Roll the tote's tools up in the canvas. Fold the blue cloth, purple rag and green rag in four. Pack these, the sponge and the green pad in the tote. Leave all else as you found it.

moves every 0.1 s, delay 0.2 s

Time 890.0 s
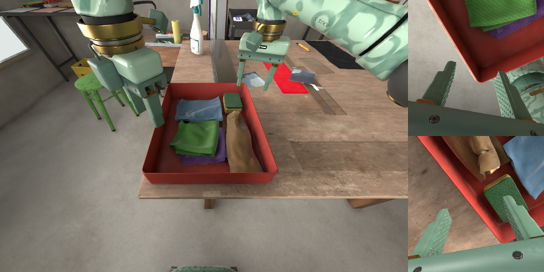C550 R545555344501600502409500542069e593521294 L477548302500600500577500436052e409500281 E500550

R512493474499518500500
R512495475499518500500
R512495475499519500500
R511495475499519500500
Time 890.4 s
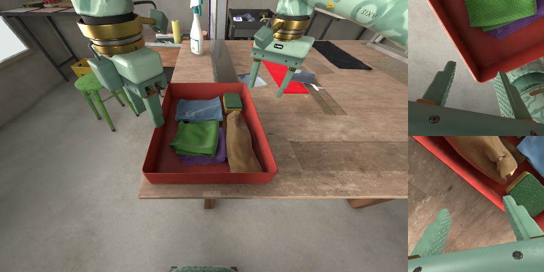C550 R550553335501600501421500561069e601517289 L477548302500600500577500436052e409500281 E500550

R511495476499519500500
R511496476499518500500
R512495476499519500500
R512495476500519500500
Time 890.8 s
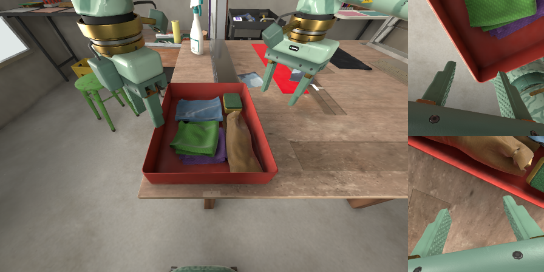C550 R554551325501600501440500580069e609512283 L477548302500600500577500436052e409500281 E500550

R510495479500516500500
R508497483499513500500
R505498489499509500500
hold
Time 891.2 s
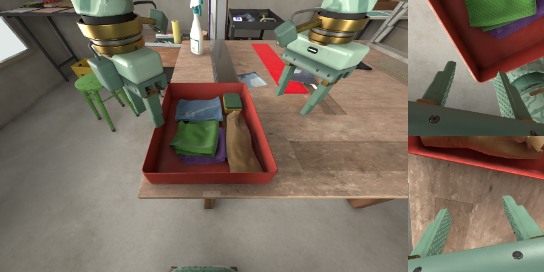C550 R559549316500600501463499593069e617508275 L477548302500600500577500436052e409500281 E500550

R500499498
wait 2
R500498499 L500498499
R500494499e499493497 L500495499e501493497
R500489499e499488496 L500490498e501487494
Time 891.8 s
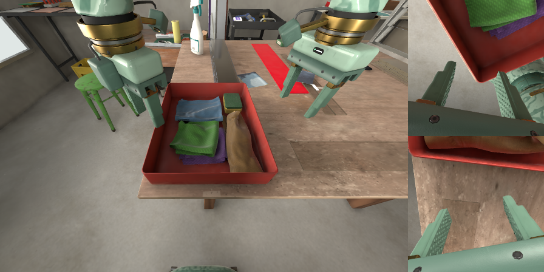C550 R559549314501600500466500594069e617507274 L477548302500600500577500436052e409500281 E500550

R500484498501500500500e498485495 L500484497e502481492
R500481498e498482495 L500481498e502479491
R500477499e496479494 L500477499501500500500e503476491
R500473499e495476494 L500473499e503473490
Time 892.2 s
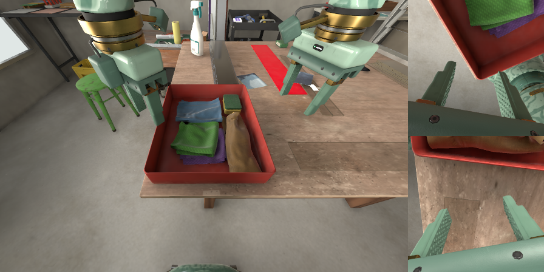C550 R559548317500600501466499594069e617506274 L477548304500600500577500436052e409497280 E500550

R500471498e495475493 L500471498e504472489
R500476499e496478494 L500476499e504476491
R500480500e497481495 L500480500e503480493
R500481500e497481495 L500481500e502480494
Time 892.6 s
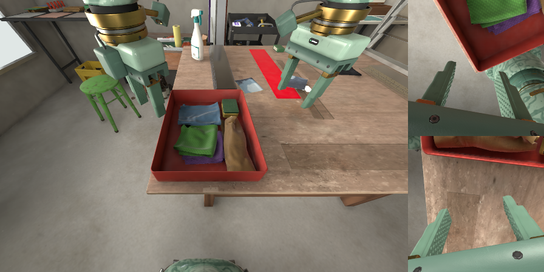C550 R559547321500600501466499594069e615506277 L477547309500600501577501436052e410497282 E500550

R500477499e496478494 L500477499e503478493
R500478499e496479495 L500477499e503478493
R500478499e496479495 L500478499e503478493
R500479500e497479495 L500479500e503478493
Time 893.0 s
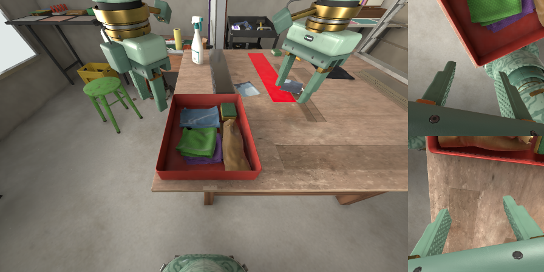C550 R560547326500600501466499594069e613506279 L477547313500600501577500436052e412497283 E500550

R500479499e496479495 L500479499e503479494
R499480499e497480496 L500480499e503480494
R499479500e496480496 L500479500e503479494
R500478500e496480496 L500478500e503478494
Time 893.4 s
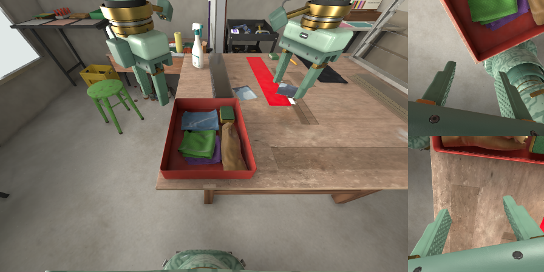C550 R560547330501600501466500594069e612507282 L477547318500600501577500436052e413497285 E500550

R500477499e497478495 L500477499e503478494
R500477499e496478495 L500477499e503478494
R500480500e497481496 L500480500e503480495
R500481500e497482497 L500481500e503481496
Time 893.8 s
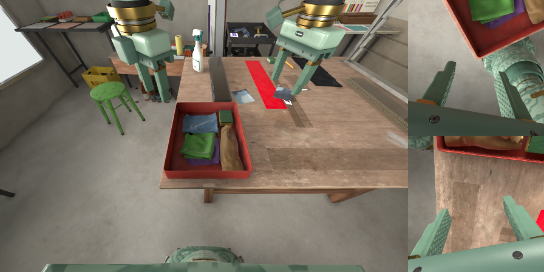C550 R559548334500600501466500594069e610508285 L477547322500600501577500436052e414497287 E500550

R500480500e497480497 L500480500e503480496
R500477500e496478496 L500477499500500500500e503478495
R500478499e496479497 L500478499e503479496
R500478500e496479497 L500478500e503478496
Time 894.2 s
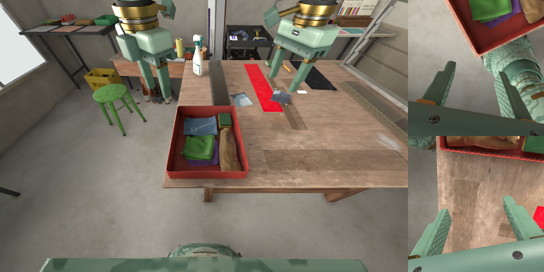C550 R560548338501600501466500594069e608508287 L477548326500600501577500436052e415498288 E500550

R500476500e496478497 L500477500e504477496
R500478500e496479497 L500477500500500500500e503478496
R500479500e496480498 L500479500e503479497
R500482500e497481498 L500482500e502480497
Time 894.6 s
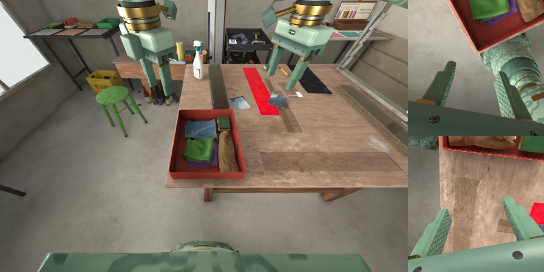C550 R560548342501600501467500594069e606508289 L477548330500600501577500436052e417497290 E500550

R500484500500500500500e498483498 L500485500500500500500e502483498
R500490500e498489499 L500489500e501489499
R499494500 L500494500e501496501
R499498500 Le500498500
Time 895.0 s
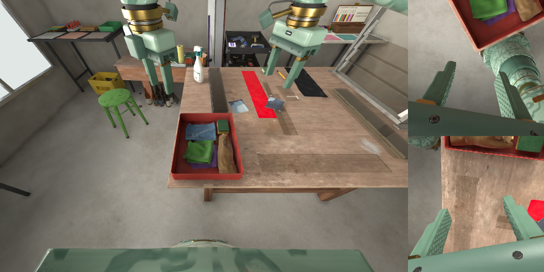C550 R560550345501600500467500594069e605510291 L477550333500600501577500436052e418499292 E500550

R500499500
L500499499500500500500
hold
hold
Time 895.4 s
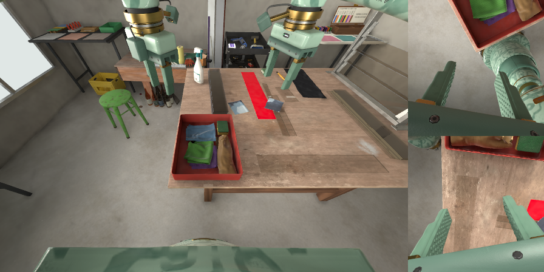C550 R560551346501600500466500594069e605511292 L477551334500600500577500436052e418500293 E500550

E507499
E530495
E563490
E598484
E623480
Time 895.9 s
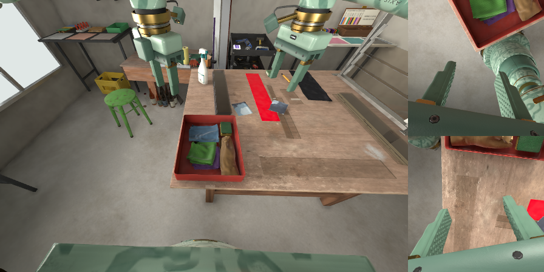C549 R566551343501600500472500596069e608511286 L484551335500600500573500431052e422500298 E503549

E634478
E629479
E607483
E572489
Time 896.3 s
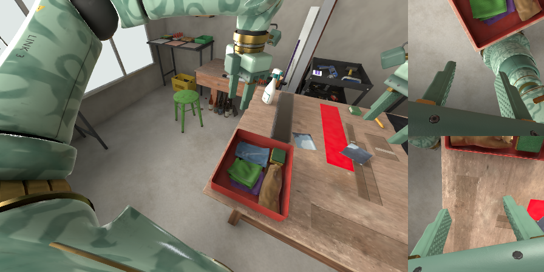C544 R618553292501600500527500596069e623513221 L544553329500600500525500403052e471502330 E536544

hold
hold
hold
hold
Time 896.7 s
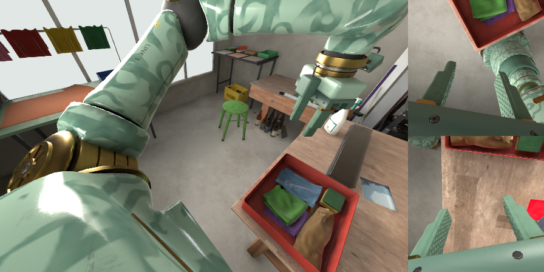C542 R630554262501600500550500587069e618514192 L567554317500600500501500400052e498503335 E550542

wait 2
R498501499500498501500 L497499502500503500500
R497503499499496502496 L494499504500507500505
R496505498499493503500 L491499507500512500500
R494506498499491503496 L489500509500515500505
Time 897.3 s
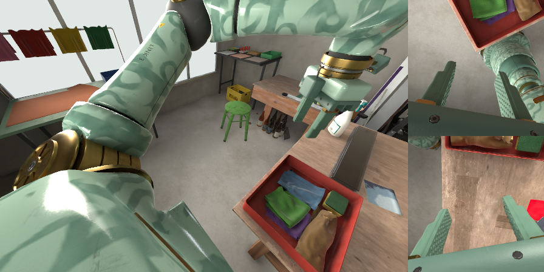C542 R630554262500600500549500587069e618514192 L567554317500600500499500400052e498503336 E550542

R494507497499491503500 L488500510500517500500
R494507496499491504497 L487499510500517500504
R494507496499490504500 L487499510500517501500
R494507497499490504500 L487500509500517501505
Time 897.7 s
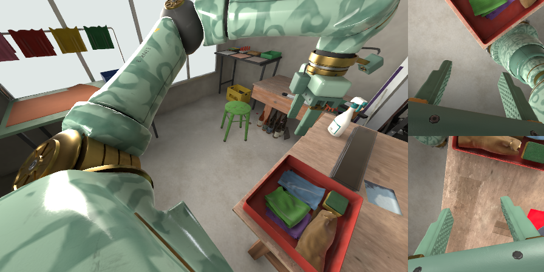C542 R628558261496600498538504593060e619517192 L563554321501600500476500403066e492507340 E550542

R494507497499490504500 L488500509500517500500
R494507497499491504496 L488499510500516500504
R494507497499491503500 L487499510501516500500
R494507497499490504497 L487499509501517500505
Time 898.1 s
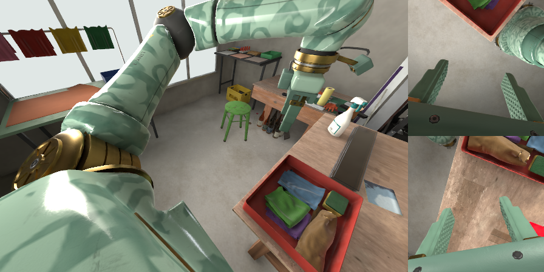C542 R626561259490599495524507597056e620520192 L558554325501600499453500412075e488510343 E550542

R494507497499490504500 L488499510500517501500
R494507497499491504500 L488499510500517501505
R494508496499491504500 L488500510500517500500
R494507496499490504495 L487500509500517500504
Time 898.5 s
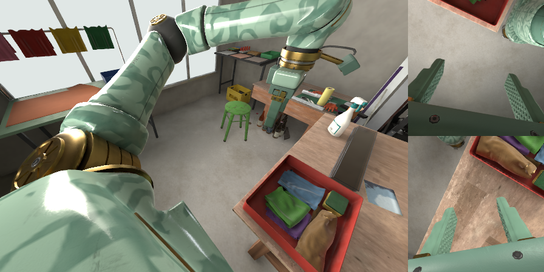C542 R624563258486599493512509599053e620521192 L553554328500600500435500424080e484512345 E550542

R494507497499490503500 L487499510500516501500
R494507497499490503500 L487499509500516501505
R494507497499491504500 L488500509500517500500
R495507496499491504496 L488500510500517500504
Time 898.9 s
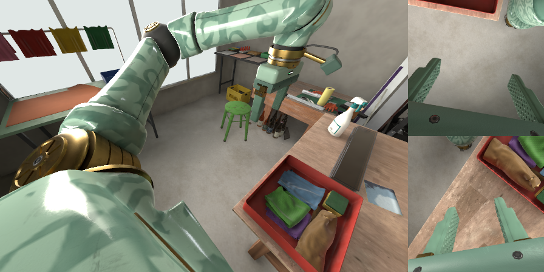C542 R621567257482598489495511599048e621525193 L548554333500600500417500444094e478516347 E550542

R495507496499491504500 L488499510500516500500
R495507496499490504497 L487499510501516500505
R494507497499490504500 L487499509501517500500
R495507497499491503500 L488500509500516501500
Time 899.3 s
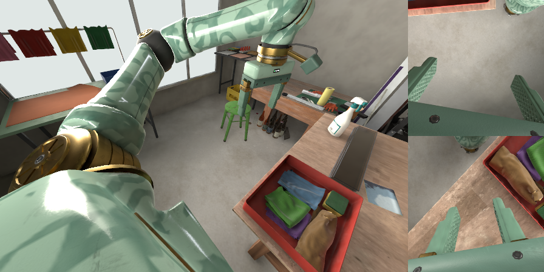C542 R619570256479597485483512598044e621527193 L543554337500600499407500463098e475519348 E550542

R495505497499493503500 L490500508500513501500
R497503498500495502500 L493500506500510500500
R498502498500497501500
L498499500500501500503
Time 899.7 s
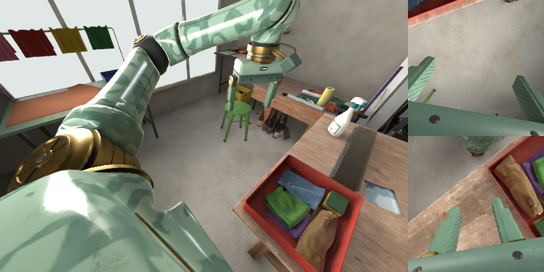C542 R617573255477595481470512595041e622529194 L538554340500600500401500485103e471521349 E550542

hold
hold
R500499500
hold
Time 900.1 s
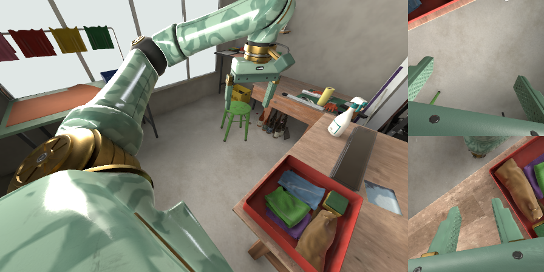C542 R617573254476595480468511594041e622529194 L537554341500600500401500489106e470522349 E550542

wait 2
B500501499
B499502496
B497505492
B496508488
B495511484
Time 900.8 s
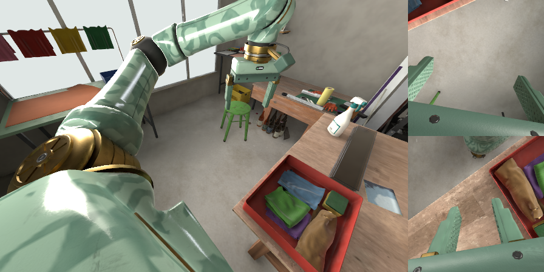C542 R617573254476595480468512594041e621529194 L537554341500600500401500489106e470522349 E550542

B494514479
B493516475
B491519471
B490522467
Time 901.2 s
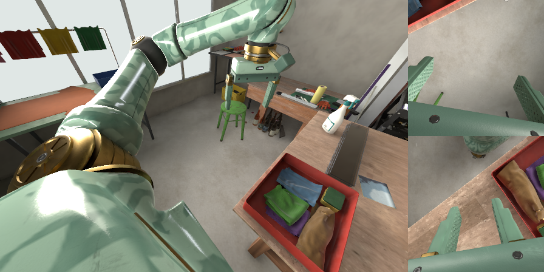C542 R617573254476595480468511594041e620529193 L537554341500600500401500489106e470522350 E550542

B489525463
B488527459
B487530455
B486532452
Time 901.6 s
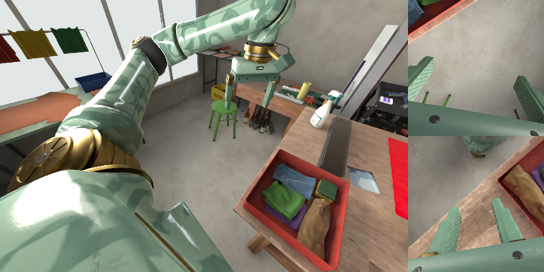C542 R617573254476595480468511594041e620529193 L537554341500600500401500489106e470522351 E550542

B485534448
B484537445
B484539442
B483540440
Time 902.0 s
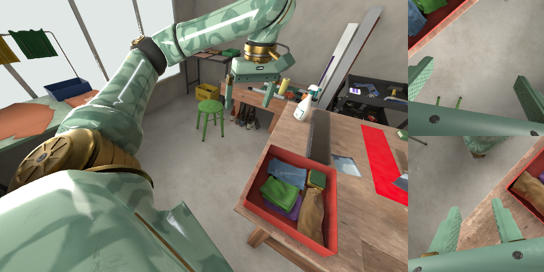C542 R617573254476595480468511594041e621529194 L537554341500600500401500489106e470522349 E550542

B483542437
B482544434
B481546432
B480547430
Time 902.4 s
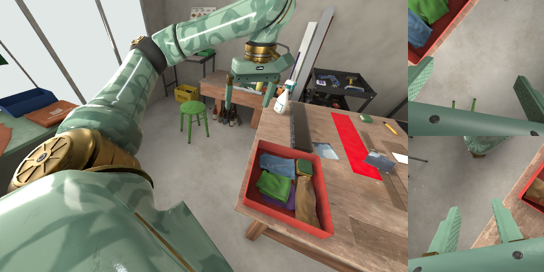C542 R617573254476595480468511594041e621529194 L537554341500600500401500489106e470522350 E550542

B480549428
B480549427
B480550426
B480551425
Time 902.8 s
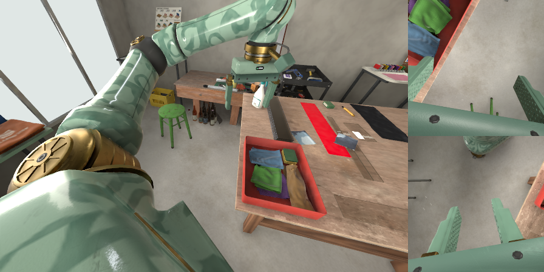C542 R617573254476595480468511594041e622529194 L537554341500600500401500489106e470522350 E550542

B479552423
B479552422
B479552422
B479552423
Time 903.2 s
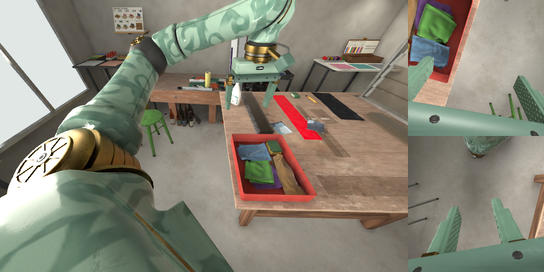C542 R617573254476595480468511594041e621529194 L537554341500600500401500489106e470522349 E550542

B479552422
B479552422
B479552423
B480551425
